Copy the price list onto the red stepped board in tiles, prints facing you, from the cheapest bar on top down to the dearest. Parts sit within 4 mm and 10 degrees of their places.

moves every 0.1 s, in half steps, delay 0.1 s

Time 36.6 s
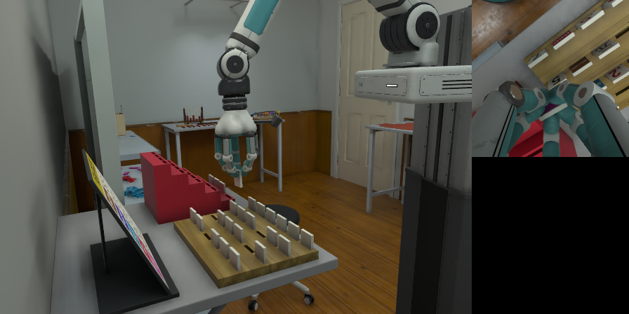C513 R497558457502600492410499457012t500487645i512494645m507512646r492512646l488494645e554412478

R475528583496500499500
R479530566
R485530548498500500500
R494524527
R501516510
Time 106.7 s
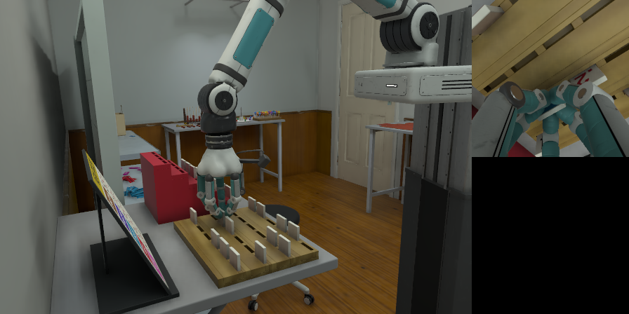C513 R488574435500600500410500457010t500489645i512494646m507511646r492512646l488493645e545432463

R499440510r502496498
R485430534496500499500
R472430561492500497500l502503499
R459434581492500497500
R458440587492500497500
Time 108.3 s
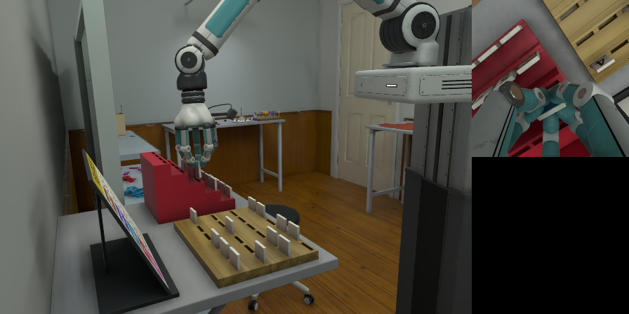C513 R472553466503599489410498457011t500487645i512494646m507512646r492512647l487493646e545422485

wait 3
R502502502
R502506502
R501508504
R501508508
R499508510
R499508508
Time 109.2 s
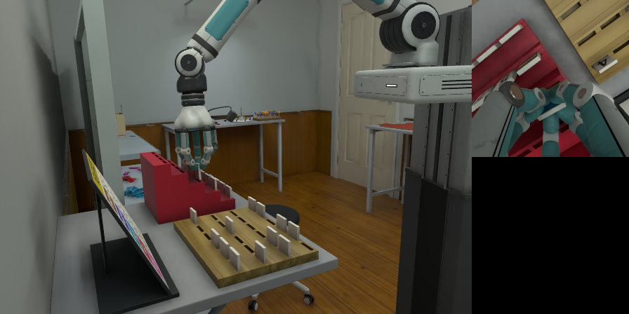C513 R472555467503599489410498457011t500487645i512494646m507512646r492512647l487493646e544423486

R504508503506500503500
R507508495511500506500
R507506491513500508500
R505504495511500506500
R502502498508500503500
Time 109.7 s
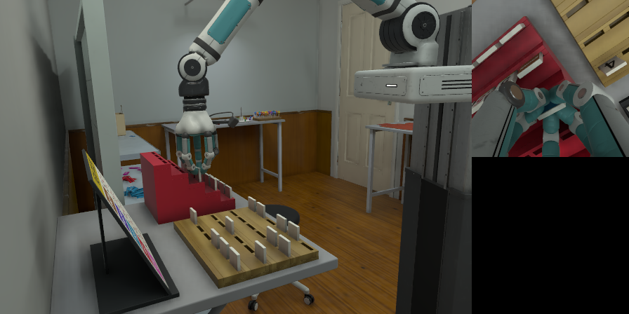C513 R472557466500600496410498457011t500487645i512494646m507512646r492512647l487493646e544423483

hold
hold
hold
hold
hold
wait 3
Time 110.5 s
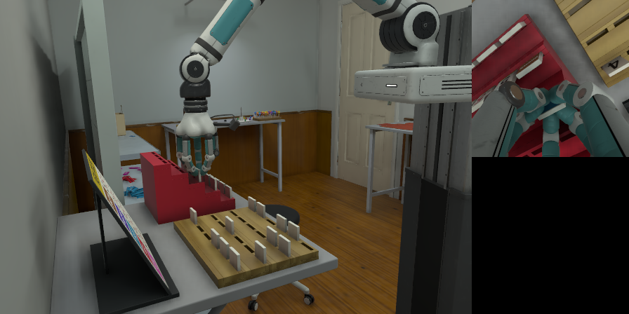C513 R472558466499600499410498457011t500487645i512494646m507512646r492512647l487493646e544423482

R504498503t500499500i498503498m499496498r501497498l501503499
R506500503t500496500i503502499m502500499r499501499l497502500
Rt500492501i507500500m505505500r496505500l493500500
R504498503t500491501i509500501m506506500r495506500l492500501
R504496503t500494501i509499501m506505500r495505500l492499501
R504494503i505499501m503503501r497503501l496499501
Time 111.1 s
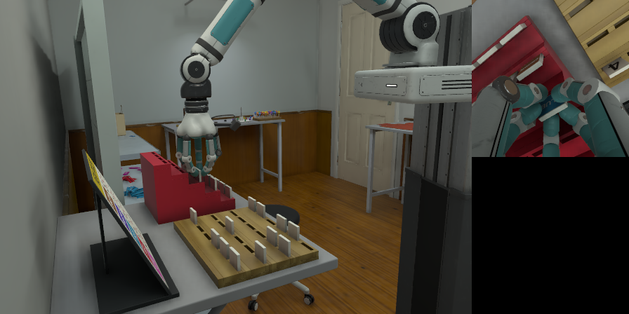C513 R472558466499600499410498457023t500480646i518494646m511516646r489516646l482494646e544423482

R502486502i501500500
R502476502
R504460497r500499500
R508452485
R514470453
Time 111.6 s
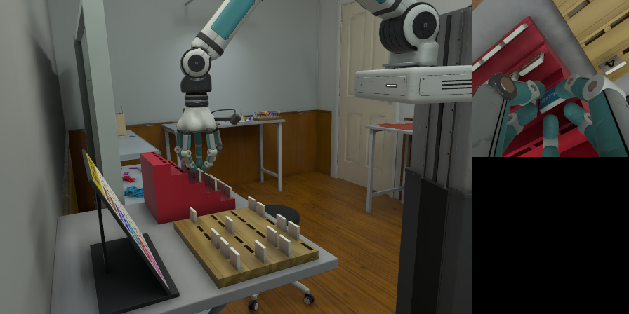C513 R473553466499600499410498457030t500477647i522493646m514519647r486519647l478493647e546420482

R525498423
R529516407m500499500
R529522405
R529524407
R529524407
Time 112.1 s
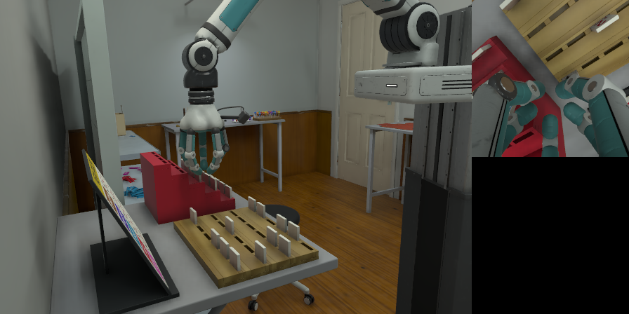C513 R479553443499600500410499457029t500477647i521493646m514518647r487518647l478493647e549421470

R529524407500500498500
R529524407
R529524407
R530524409
R528526411
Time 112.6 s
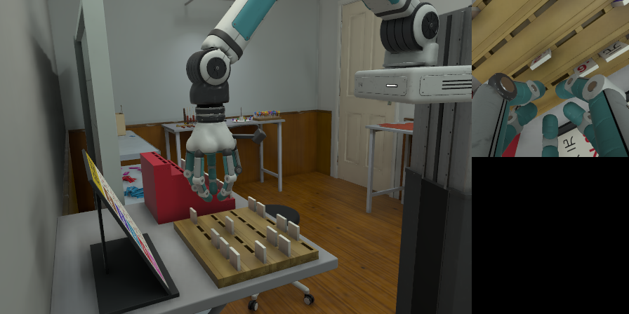C513 R486560417500600500410500457029t500477647i521493646m514518647r487518647l478493647e551429455

R525528419
R521530436
R516528456
R509524477
R505518495
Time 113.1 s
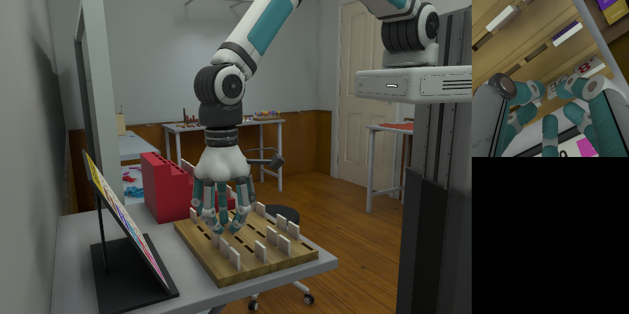C513 R491568400500600500410500457029t500477647i521493646m514518647r487518647l478493647e552437447

R502508502
R502500502
hold
hold
R502506502
R502514502
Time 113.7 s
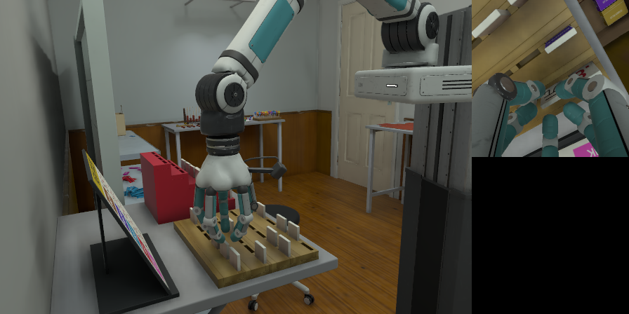C513 R492571399500600500410500457029t500477647i521493646m514518647r487518647l478493647e552439446

R502518502
R500516502t500502500i499500500m498498500r501498500l502501500
R500512502t500505500i496501500m496495500r503496500l505502500
R500508502t500508500i492502500r505493500l508503500
Rt500505500i491503500m496495499r504495500l505502500
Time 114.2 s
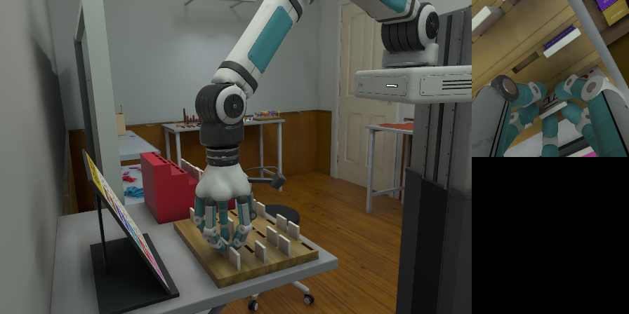C513 R491576399500600500410500457023t500481647i520494646m511515647r488516647l481494647e551443446

Rt500505500i495502500m496495500l506502500
Ri497502499m499498499r502498499l504502499
Rt500503498i495502496m496495496r504494496l506503496
Rt500505496i491504494m494491493r507490493l509504493
R502496502t500506496i489505493m492489493r508488492l511505493
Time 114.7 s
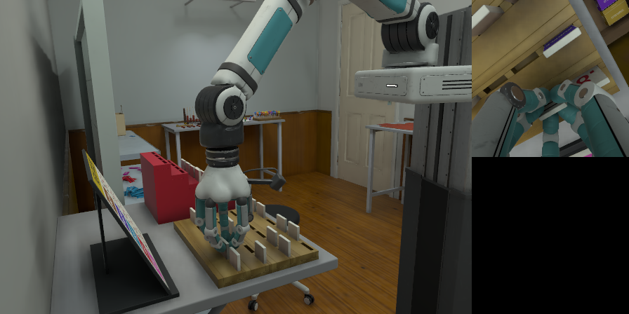C513 R491576399500600500410500457013t500488646i513494646m509513647r491513647l487494646e550443445

R502486502t500502499i494504497m496493496r505492496l506504497
R504474503t500499500i499503499m499497498r502496498l501503499
R504456503t500499500
R501438504m499497498
R494418511498500498500i498503499l502503499
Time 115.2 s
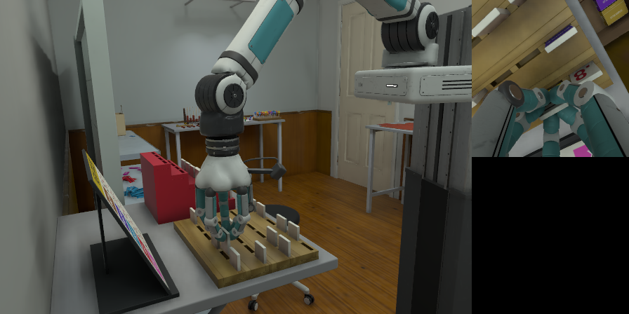C513 R491569399499600500410499457012t500487645i512494645m508512646r493512646l488494645e552440446

R491406525498500498500
R479410548498500500500
R470426571496500499500
R462450588
R459468597498500498500
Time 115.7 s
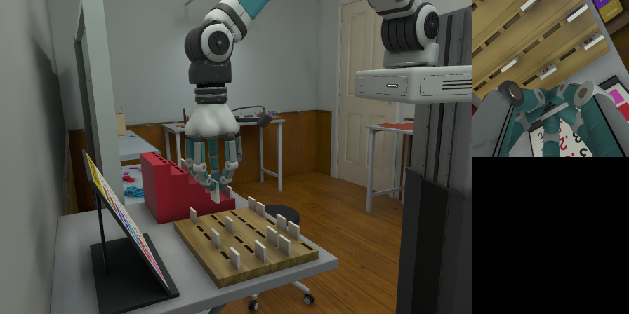C513 R485547413500600497410499457012t500487645i512494646m508513646r493512646l488494646e554423458

R456482601498500498500
R456488601498500500500
R456490601496500499500
R456490603
R454490603498500500500
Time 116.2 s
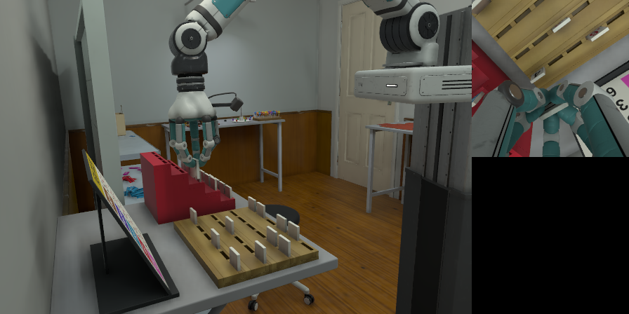C513 R474544437502600494410499457012t500487645i512494646m508513646r493512646l488494646e550421470

R456490603498500500500
R456490601498500500500
R456490601498500500500
R456490603498500500500
R456492603498500500500
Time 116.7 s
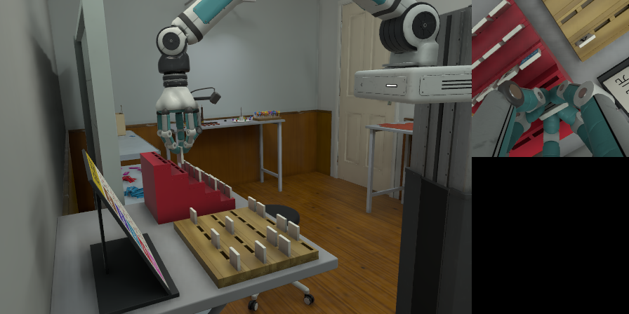C513 R461542464503600492410499457012t500487645i512494646m508513646r493512646l488494646e544423483

R458494599498500500500
R461498592498500500500
R468504574498500500500
R476512557498500500500
R488516533
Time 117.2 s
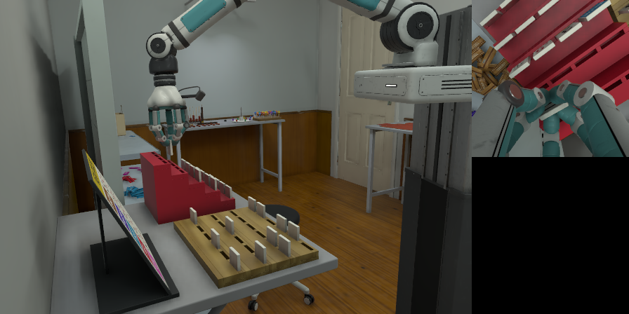C513 R450543489504599489410499457012t500487645i512494646m508513646r493512646l488494646e537432496

R496516512
hold
hold
hold
hold
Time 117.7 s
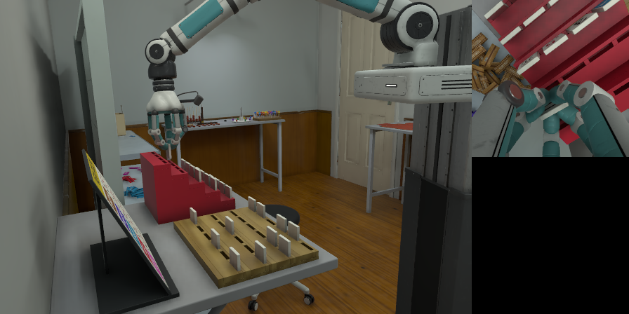C513 R449545490503599489410498457012t500487645i512494646m508513646r493512646l488494646e537434497

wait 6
R501504504
R501510506
R501512508
R501508508
R499508508
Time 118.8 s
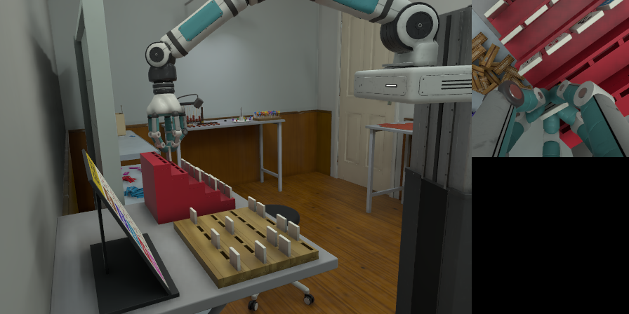C513 R449547491503599489410498457012t500487645i512494646m508513646r493512646l488494646e536435497

R499506508
R504508503506500503500
R507508495511500508500
R507506491513500508500
R507504493511500506500
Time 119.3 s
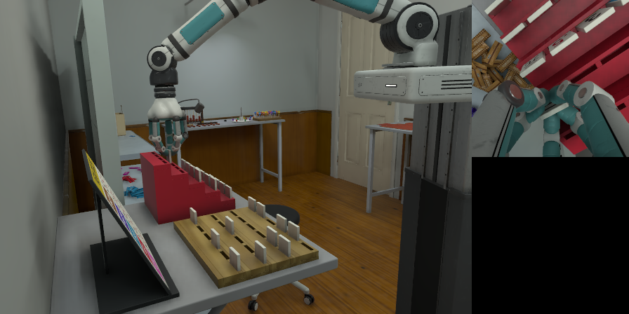C513 R449550491500600494410498457012t500487645i512494646m508512646r493512646l488494646e536435497

R504502497508500503500
hold
hold
hold
hold
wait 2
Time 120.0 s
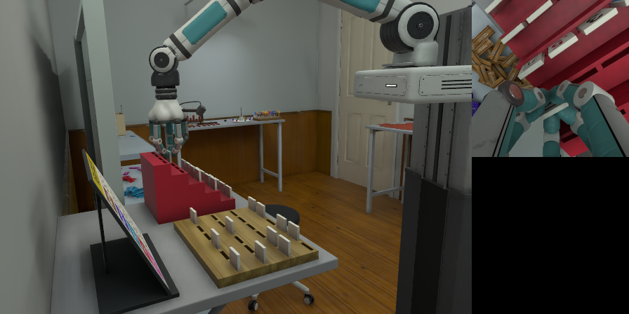C513 R449551490498600499410498456012t500487645i512494646m508513646r493512646l488494646e537433494

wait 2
R504500503t500499500i499502499m499497499r500497498l501503499
Rt500495501i504501500m502501500r498501499l496501500
R506498503t500492502i508500501m504505501r495505501l492500501
Rt500492502i509499501m505505501r494505501l491499501
Rt500495501i508499501m505505501r495505501l492499501
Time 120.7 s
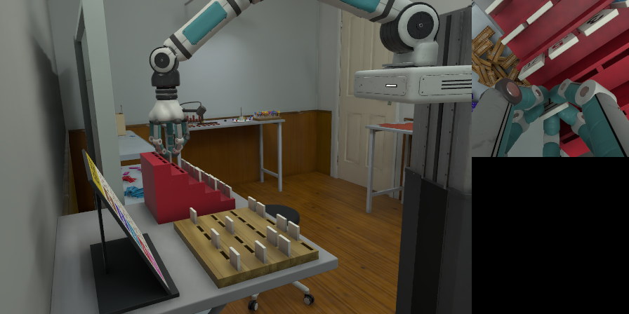C513 R449551490499600499410498456018t500483646i515494646m509514646r491514646l485494646e537433494

R502494502i503499500m503502500r498502500l496499500
R502486502i501500500m501501500l499500500
R504474501
R507460495
R514454486
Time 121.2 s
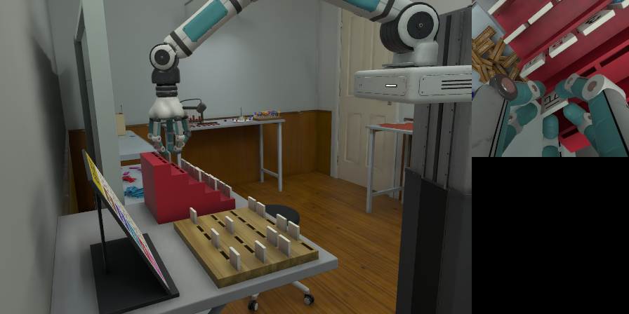C513 R450547490498600499410498456029t500478647i522493646m513518647r487518647l478493646e538430494

R532470458
R550496430
R558514417
R560520415
R560522417
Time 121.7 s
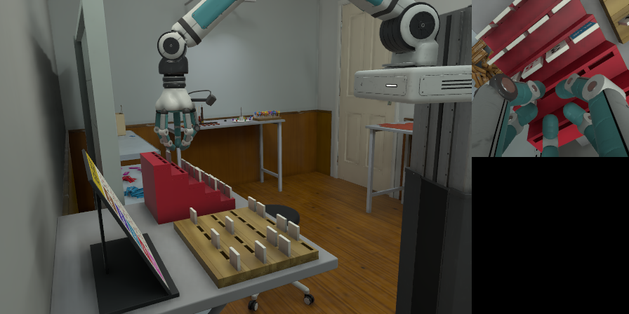C513 R459544477498600499410498456029t500478647i522493646m513518647r487518647l479493646e543423488

R560522417500500498500
R560522417
R560522417
R560522417
R558522417
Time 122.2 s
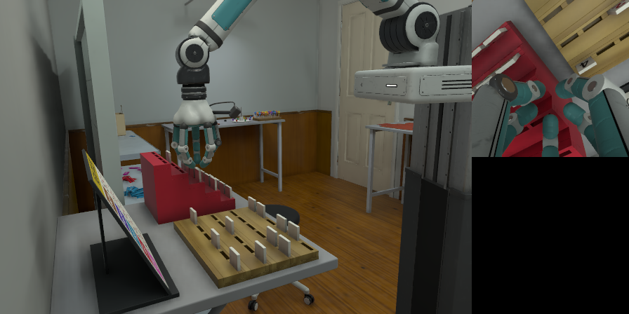C513 R476551451499600500410499456029t500478647i522493646m513518647r487518647l479493646e549419474

R558524417
R557528419
R552540428500500498500
R544550439
R532554460
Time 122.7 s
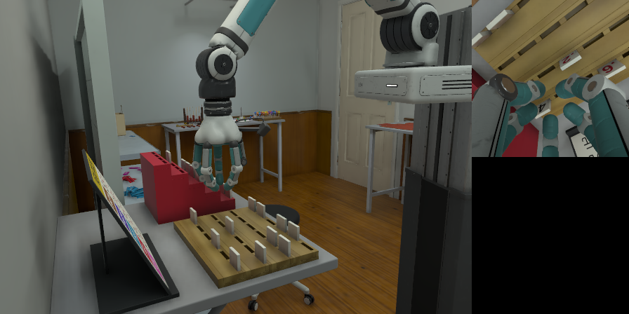C513 R489559431499600500410500457029t500478647i522493646m513518647r487518647l479493646e552422464

R517550480
R507536495
R502522500
R502508502
hold
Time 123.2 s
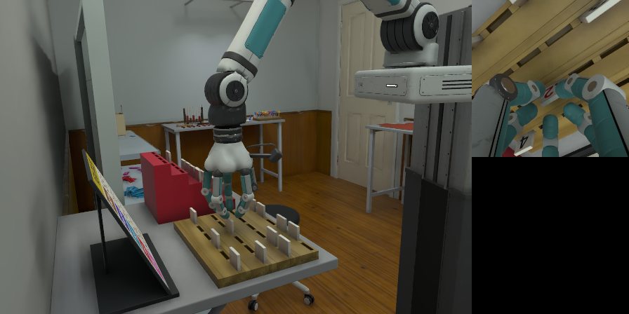C513 R493571425500600500410500456029t500478647i522493646m513518647r487518647l479493646e549429458

R504498503
hold
R502498502
hold
R502502502
R502508502
